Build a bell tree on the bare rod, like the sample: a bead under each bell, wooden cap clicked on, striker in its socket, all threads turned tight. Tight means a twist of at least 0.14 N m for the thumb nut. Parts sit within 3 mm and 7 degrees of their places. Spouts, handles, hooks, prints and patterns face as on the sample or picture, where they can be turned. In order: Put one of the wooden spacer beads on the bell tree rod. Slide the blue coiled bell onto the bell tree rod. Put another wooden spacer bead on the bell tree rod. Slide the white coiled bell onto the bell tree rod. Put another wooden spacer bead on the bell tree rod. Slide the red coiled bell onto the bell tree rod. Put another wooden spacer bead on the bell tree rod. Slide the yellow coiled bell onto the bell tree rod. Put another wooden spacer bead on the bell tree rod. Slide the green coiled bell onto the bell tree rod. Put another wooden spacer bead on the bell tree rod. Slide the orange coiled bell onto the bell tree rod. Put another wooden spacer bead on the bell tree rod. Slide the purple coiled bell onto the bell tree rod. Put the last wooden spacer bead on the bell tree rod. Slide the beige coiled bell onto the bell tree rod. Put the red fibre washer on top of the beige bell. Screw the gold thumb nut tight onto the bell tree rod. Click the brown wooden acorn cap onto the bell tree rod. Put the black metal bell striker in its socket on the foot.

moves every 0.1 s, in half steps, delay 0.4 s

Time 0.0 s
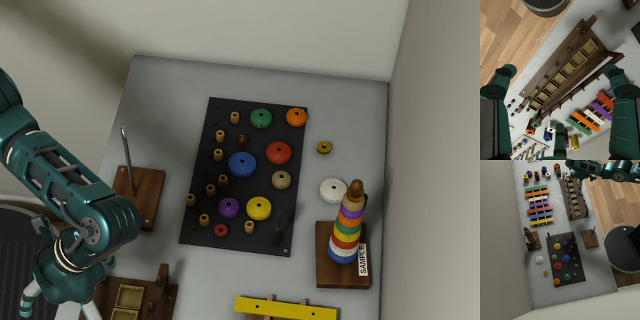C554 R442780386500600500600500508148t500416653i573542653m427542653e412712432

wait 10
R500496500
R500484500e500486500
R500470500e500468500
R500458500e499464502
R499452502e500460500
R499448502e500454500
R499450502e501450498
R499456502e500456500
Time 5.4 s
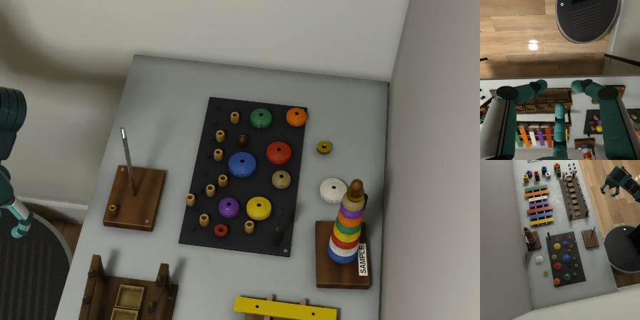C554 R405776418500600500564500577043t500468653i525515653m475514653e370742472

B517500502
Rt500498500 B530500503
B541500504
B550500506
B558500507
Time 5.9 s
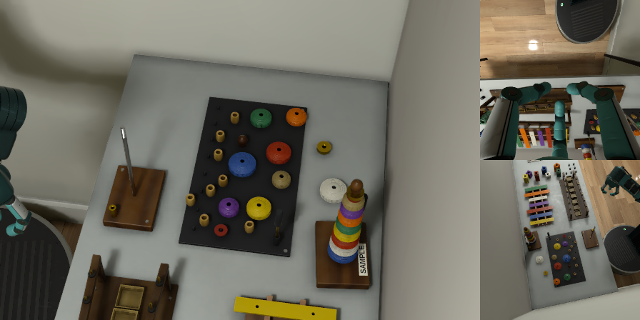C554 R405775418500600500564500577034t500473652i521512652m479512652e371742472

B563501507
B566501507
B565500506
B563500505
B559500507
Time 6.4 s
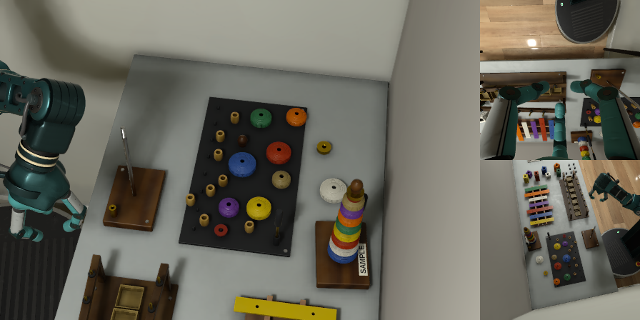C554 R429775422500600500563500578041t500471652i525514652m475514653e393742475

B551500507
B542500505
B532500504
B521500502
B509500501
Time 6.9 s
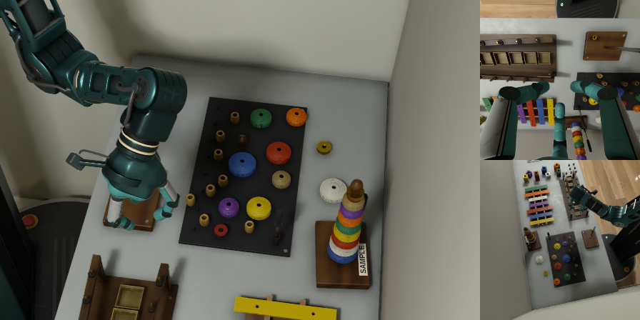C554 R465776427500600500561500579041t500471652i525514652m475514653e428742480

B501500505
B499500514
B499500525
B500500535
R505502504 B500500544
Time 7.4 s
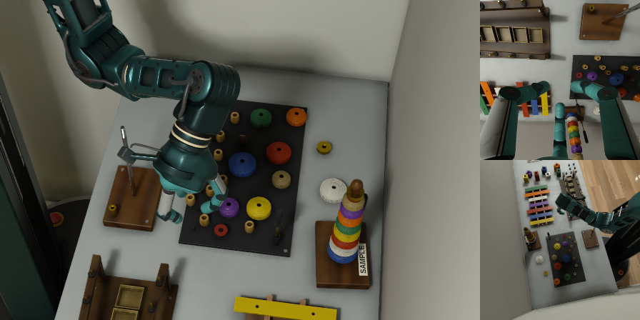C554 R481776430500600500560500580041t500471652i525514652m475514653e443742482

R505502504500498500500 B500500553
B500500561
R497498500 B500500568
B500500573
B500500577
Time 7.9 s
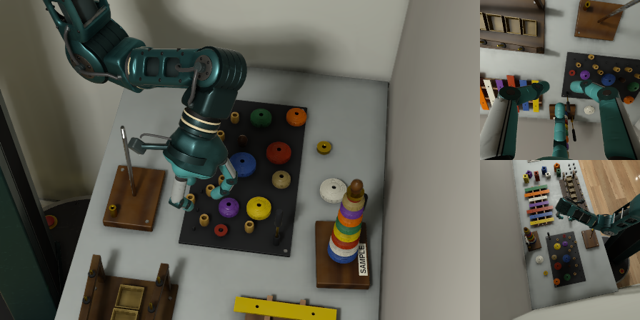C554 R486775438500600500551500586041t500471652i525514652m475514653e444742486

R502500501 B500500580
B500500582
B500500582
B500500581
B500500578
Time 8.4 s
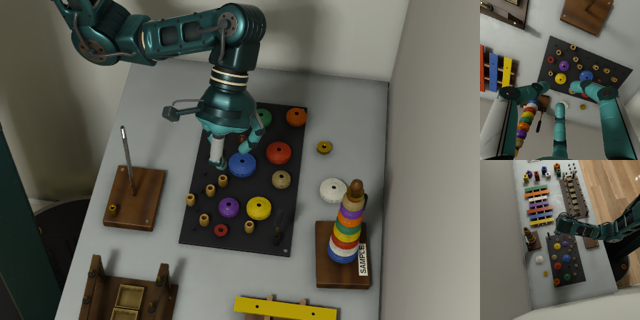C554 R498775461500600500527500596041t500471652i525514652m475514653e444742496

B500500574
B500500569
B500500562
B501500554
B501500545
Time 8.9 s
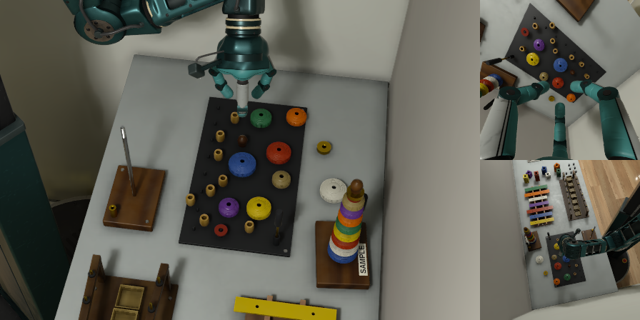C554 R504775491500600500498500600041t500471652i525514652m475514653e442742509

B500500536
B499500526
R500500497 B500500516
R501500496
hold
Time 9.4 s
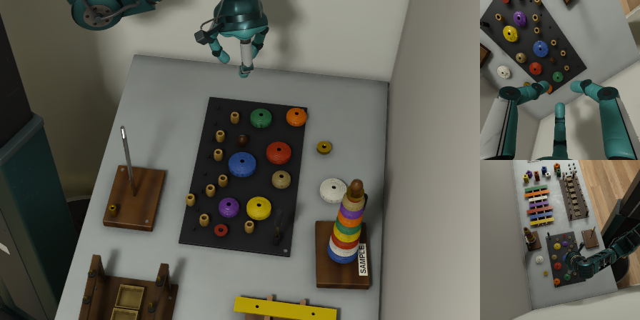C554 R502775513500600500476500597041t500471652i525514652m475514653e438742517

hold
hold
hold
R500502500
R500512500
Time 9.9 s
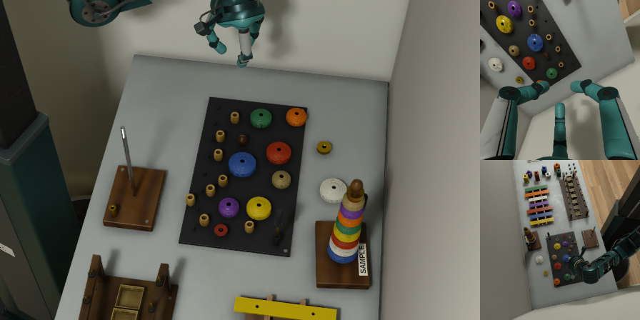C554 R501775518500600500470500596041t500471652i525514652m475514653e437742519

R499528502500502500500
R499554502500504500500
R497576500500506500500
R497586500500506500500
R497592500500508500500
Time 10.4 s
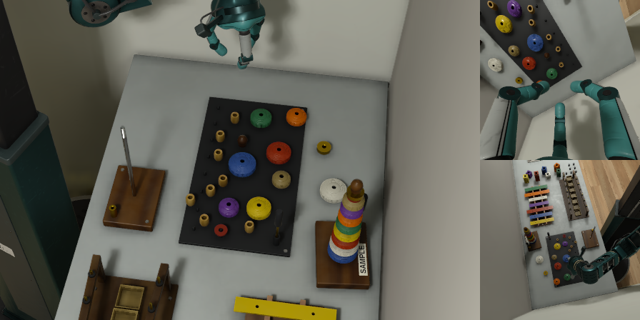C554 R501777518500600500471500596041t500471652i525514652m475514653e436742519

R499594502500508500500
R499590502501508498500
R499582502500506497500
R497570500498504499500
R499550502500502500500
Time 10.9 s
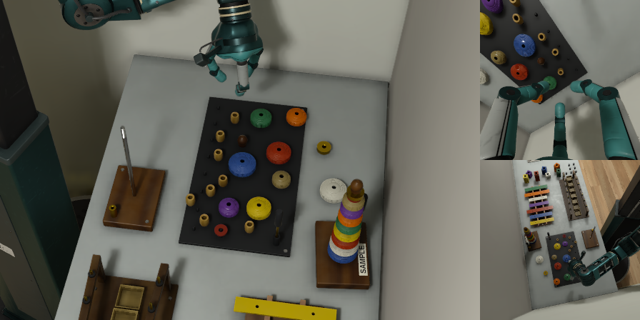C554 R500799518499600500477500597041t500471652i525514652m475514653e433743518

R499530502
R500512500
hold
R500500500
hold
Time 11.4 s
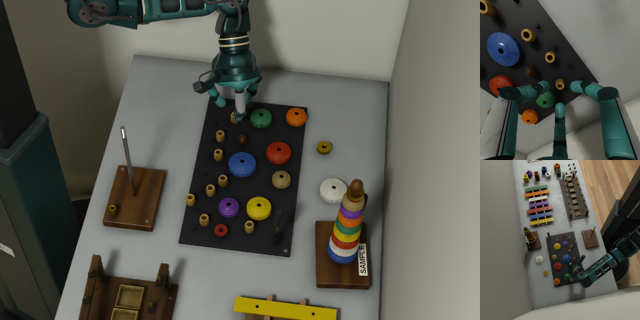C554 R500817519500600500481500598041t500471652i525514652m475514653e435743518

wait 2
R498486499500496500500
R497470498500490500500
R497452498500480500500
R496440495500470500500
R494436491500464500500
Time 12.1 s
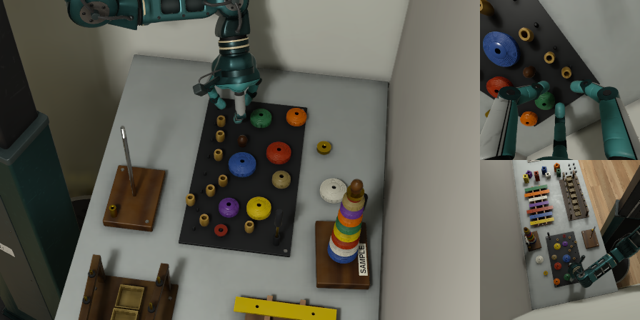C554 R500818519500600500481500598041t500471652i525514652m475514653e436743519

R491440488500464500500
R486446485500464500500
R480452480500464500500
R469464477500464500500
R462478474500464500500
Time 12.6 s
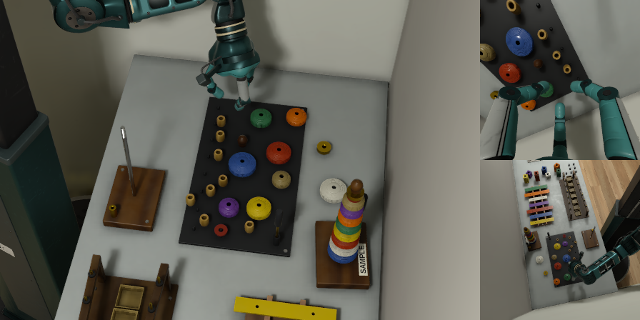C554 R499805517500600500461500592041t500471652i525514652m475514653e429744516

R456496475500462500500
R458512476500464500500
R465528484500464500500
R473540493500464500500
R486548502500464500500
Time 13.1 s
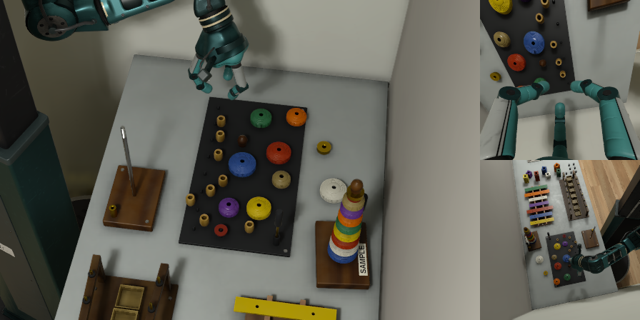C554 R493794512500600500432500574041t500471652i525514652m475514653e416746513

R498554509500464500500
R513554517500464500500
R522554521500464500500
R529548524498468499500
R531542525501472498500
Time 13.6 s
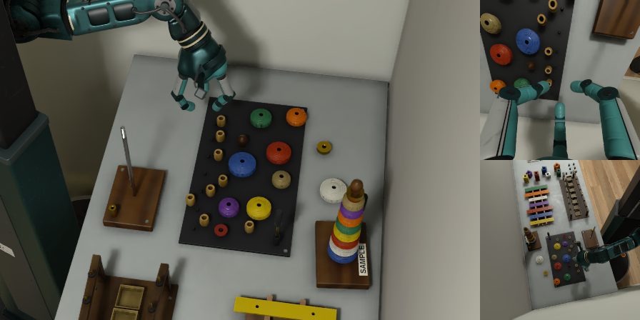C554 R484802509500600500412500547041t500471652i525514652m475514653e403745511

R525530521501480498500
R518518513500488500500
R510508507
hold
R500500500501500498500
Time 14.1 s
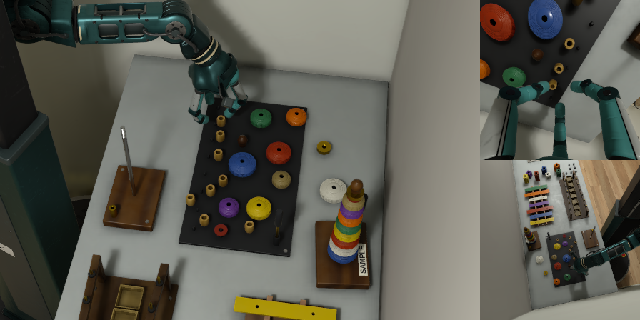C554 R490815514500600500402500518041t500471652i525514652m475514653e408746512

hold
R498500499
hold
hold
hold
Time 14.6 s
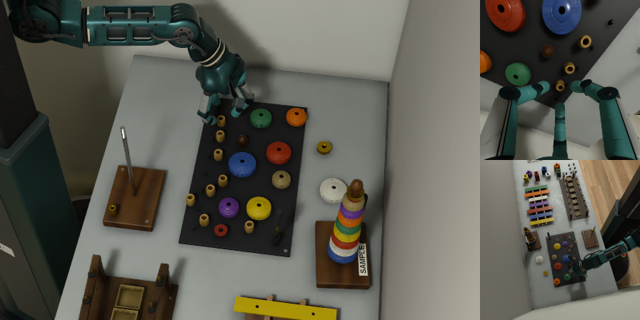C554 R493818516500600500401500512041t500471652i525514652m475514653e411746512

R500516500t500505500i496498500m505497500
R500530500
R500534500i496498500m505497500
R500530500t500505500i496498500m505497500
R500520500i496498500m505497500
Rt500505500i496498500m505497500
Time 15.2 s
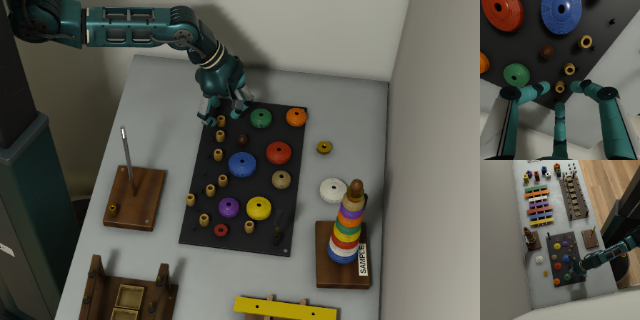C554 R493820516500600500401500512037t500474652i524514652m477513653e411746512

Rt500505500i496498500m505497499
R500500500t500505500i496498500m505497499
Rt500505500i496498500m505497500
Rt500505500i496497500
Rt500501500i499499500m501500500
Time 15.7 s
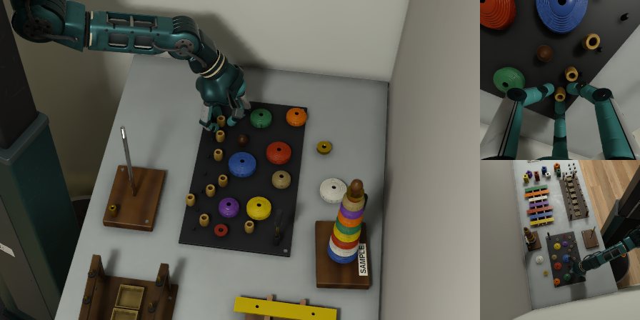C554 R493826516500600500401500512024t500480652i518511652m484509653e413746512

Rt500503498i495497497m505497497
Rt500506496i490494494m509495494
Rt500507496m510495494
R500498500
R500486500
R498470499500502500500
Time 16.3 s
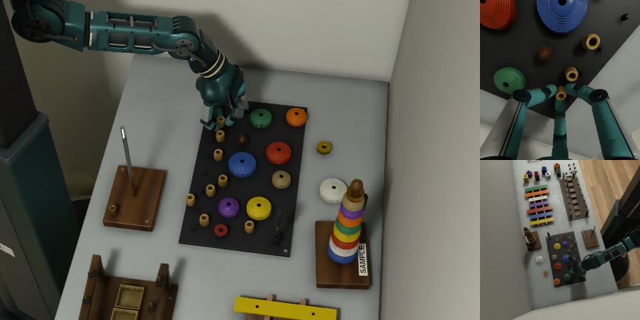C554 R493825516500600500401500512015t500485653i515509653m488507653e413746512

R496444492500512500500
R492424484500522500500
R486420475500530500500
R483426470499534502500
R481436469499536502500
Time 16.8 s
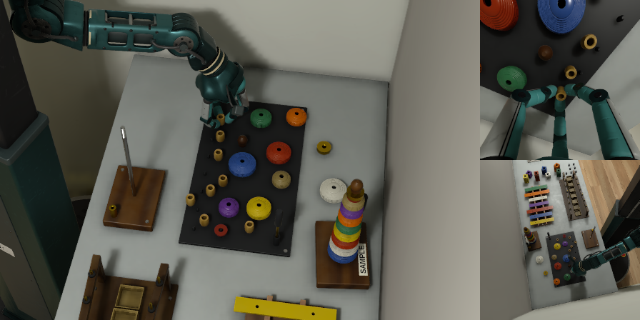C554 R493823516500600500401500513012t500486652i514508652m489506652e412746512

R481442466499536502500
R479448465500536500500
R476452465500536500500
R475458464499534502500
R475458464499534502500
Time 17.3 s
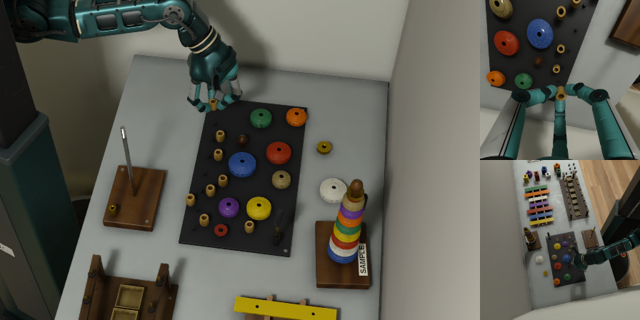C554 R489803510500600500408500539012t500486652i514508652m489506652e407746512

R473460465499536502500
R473462465499536502500
R471464466500536500500
R469466465500536500500
R466468465499536502500
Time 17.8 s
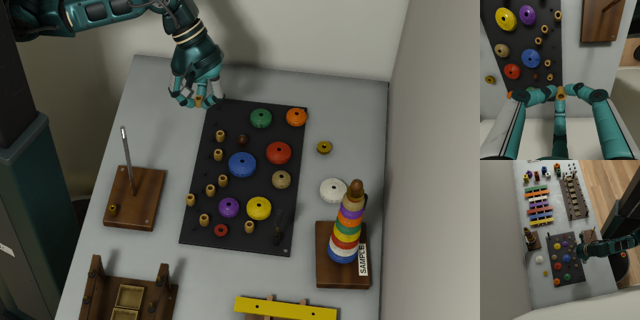C554 R482790500501600500425500567012t500486652i514508652m489506652e404745512

R465468464499536502500
R462468464499536502500
R459468465500536503500
R457468464500536500500
R457468461500536500500
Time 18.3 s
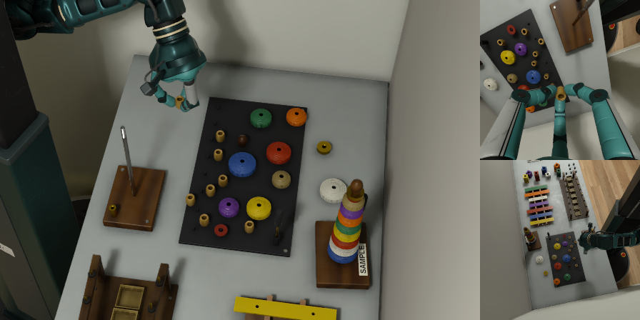C554 R475782492501600500449500586012t500486652i514508652m489506652e404745513

R454468458499534502500
R453466456499534502500
R454466454499532502500
R458470456499528502500
R469478467500520503500
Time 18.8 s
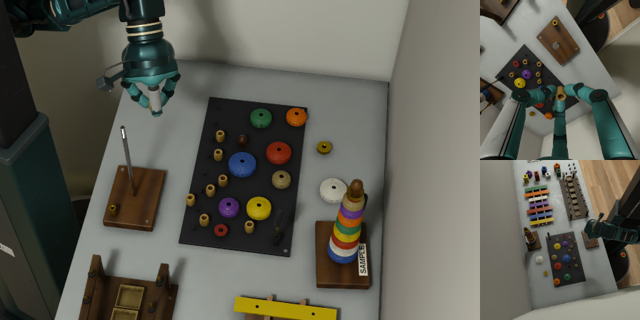C554 R463772481501600500484500599012t500486652i514508652m489506652e404745515

R481484479499512502500
R491492488
hold
hold
hold
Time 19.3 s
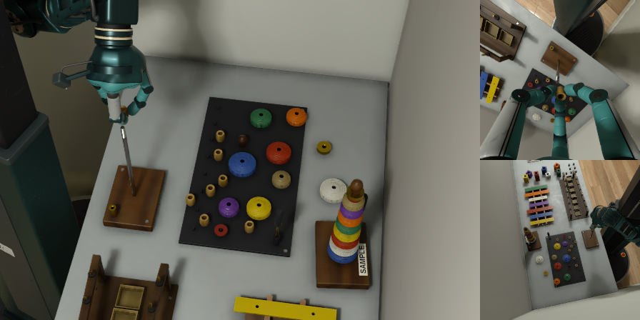C554 R452764471501600500509500600012t500486652i514508652m489506652e408746515

hold
R503506500
R506512499
R506518499
R503522500
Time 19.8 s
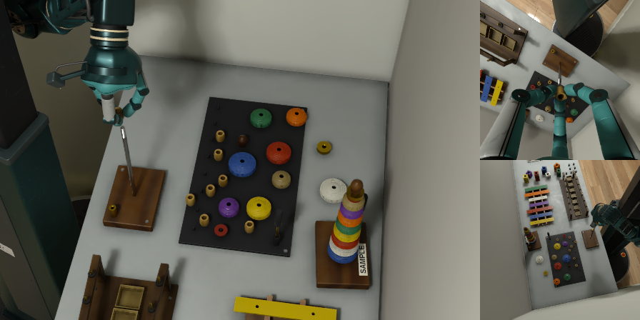C554 R451763469500600499512501599012t500486652i514508652m489506652e409746515

R500522500
R500522500
R500522500
R500526500503500500500
R498536499508500499500
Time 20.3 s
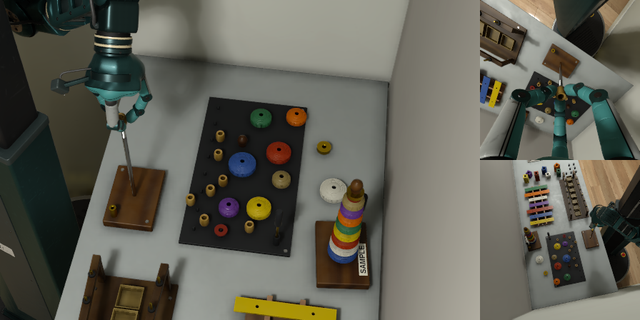C554 R452767468500600500512501599012t500486652i514508652m489506652e408746515

R498546496517500497500
R499550494525500496500
R500548493532500497500
R499544492535500496500
R499544492535500496500
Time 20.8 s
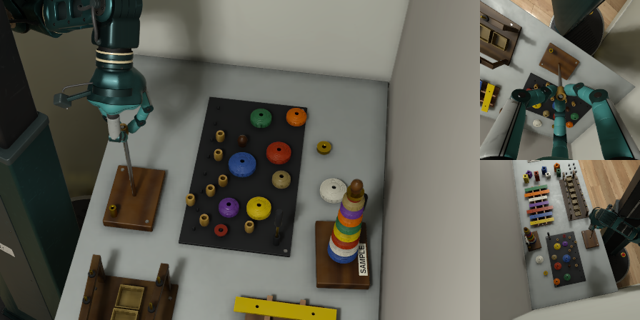C554 R452774468500600502512498599012t500486652i514508652m489506652e405745518

R499548492535500496500t500504498i490493494m509496495
R499554492534500495500
R499566494522500497500
R498578496t500503500i489493494m510496495
R498584499t500502500i489493494m510496495
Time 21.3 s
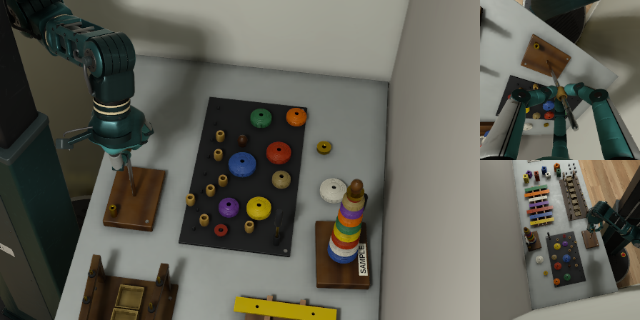C554 R451788468504594534511466593012t500487651i515509652m489506652e411746515

R498586499i488493494m510496495
R498580499i489493494m510496495
R498568499m511496495
R498548499i488493494m511497495
R498530499m511497495
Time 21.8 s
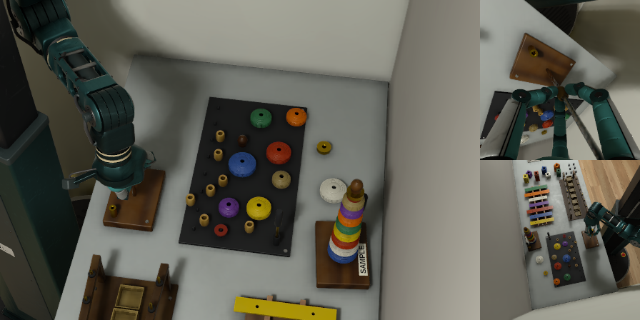C554 R451807467506588547511453588013t500488651i516509653m488507652e414746511

R498514499m511497494
R498504499500500500500i488494494m511497494
Rm511497494
Rt500501500m511497494
Ri491495495m508498496
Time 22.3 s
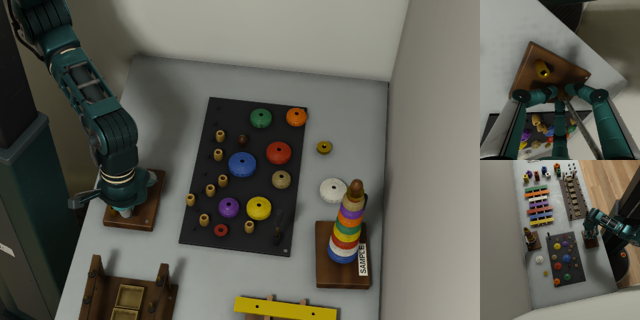C554 R451821467506588547511453588013t500488651i516509653m488507652e415746509

R498502499i497498499m503499499
Rt500499500i501500500m499500500
R500498497t500499500i501501500m499501500
R500492497t500498500i501501500m499501500
Rt500497500i502501500m498501500
Rt500494500i504502499m494504499
Rt500491501i506503499m492505500
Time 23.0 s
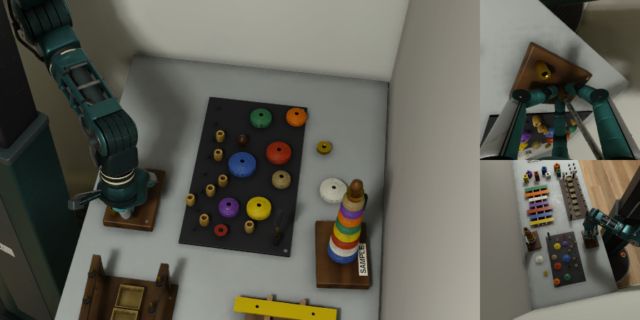C554 R451821467506588547511453588014t500487651i517510653m488507652e415746509

Rt500492501i504502499
Rt500494501i502501500
R500498497t500496501m497502500
R498496489t500492500i505503500m493504500
R497494480t500487500i510506500m489506500
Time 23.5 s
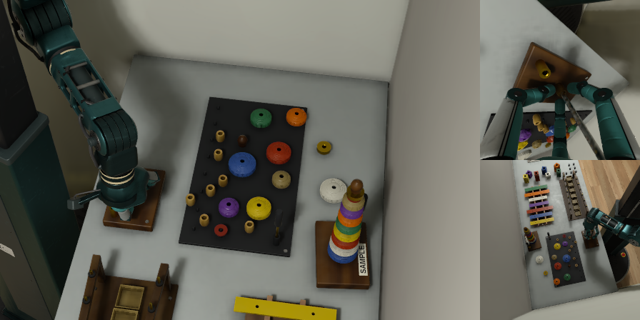C554 R451820467506588547511453588026t500481651i521512653m482510652e415746509

R499492472t500483500i514508500m486508500
R502490464t500482500i515509500m486508500
R515490463499498502500t500483500m490506500
R530490470497496500500t500486500
R549488481493490500500t500496500
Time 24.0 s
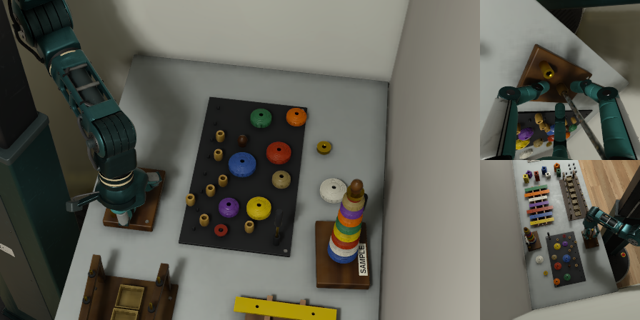C554 R451819465506588547511453588045t500469652i526515652m473515652e416746508

R562488493489484502500t500502500
R574488515484478501500t500505500
R576488531481474499500
R570490544481472496500
R564492552481470496500
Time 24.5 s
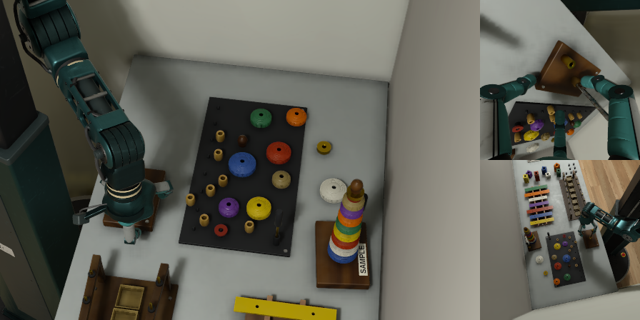C554 R457817456504589545508455589081t500448652i541524652m459523653e420745501

R557496554482470497500
R556498556481470496500
R554502558482470494500
R554504558483470493500
R556506559484472491500
